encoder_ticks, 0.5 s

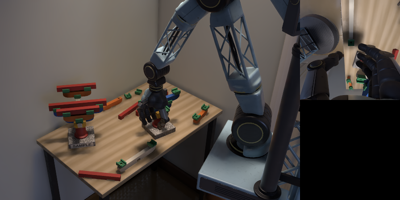R joints -8 17 -19 137 10 27 2, 487 -72 173, 2 -2 -100, 94 -35 2, 43, tips 0 -34 176, 30 32 178, 0 32 179, -30 32 178. Torso joints 470. Camera -102 1186 1226, 36 -74 -56, -89 -45 1
1955,2237,1834,3604,2158,2350,2069,43,0,-34,176,30,32,178,0,32,179,-30,32,178,470

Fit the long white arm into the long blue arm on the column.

1983,2368,1925,3581,2235,2253,2024,43,0,-34,176,30,31,178,0,31,179,-30,32,178,470
